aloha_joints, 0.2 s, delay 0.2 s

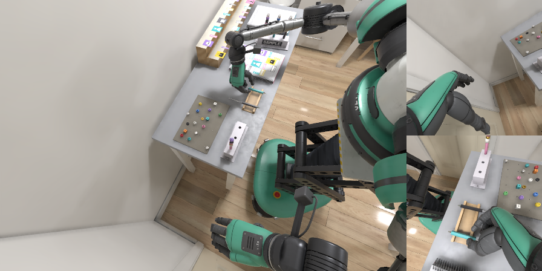R joints 42 49 -42 97 85 -98 -23, 375 -222 854, -56 -22 -80, 27 86 -43, 8, tips 15 30 124, 15 63 125, 7 43 75, -10 40 66, -22 39 60. L joints -4 42 35 143 54 -102 16, 356 347 1017, 0 0 -100, -100 0 0, 96, tips 15 12 123, 21 -106 124, 4 -106 125, -13 -107 122, -28 -104 102. Torso joints 268. Base. Camera 405 320 1537, 17 -36 -92, -97 -22 -10
[-0.075, 0.727, 0.616, 2.492, 0.944, -1.776, 0.278, 1.00, 0.015, 0.012, 0.123, 0.021, -0.106, 0.124, 0.004, -0.106, 0.125, -0.013, -0.107, 0.122, -0.028, -0.104, 0.102, 0.729, 0.860, -0.740, 1.695, 1.486, -1.711, -0.398, 0.09, 0.015, 0.030, 0.124, 0.015, 0.063, 0.125, 0.007, 0.043, 0.075, -0.010, 0.040, 0.066, -0.022, 0.039, 0.060, 0.268, 0.000, 0.000, 0.000]

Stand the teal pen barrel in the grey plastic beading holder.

[-0.075, 0.727, 0.616, 2.492, 0.944, -1.776, 0.278, 1.00, 0.015, 0.012, 0.123, 0.021, -0.106, 0.124, 0.004, -0.106, 0.125, -0.013, -0.107, 0.122, -0.028, -0.104, 0.102, 0.665, 0.895, -0.741, 1.732, 1.477, -1.665, -0.417, 0.06, 0.015, 0.033, 0.124, 0.015, 0.060, 0.125, 0.007, 0.043, 0.075, -0.010, 0.040, 0.066, -0.021, 0.039, 0.059, 0.268, 0.000, 0.000, 0.000]
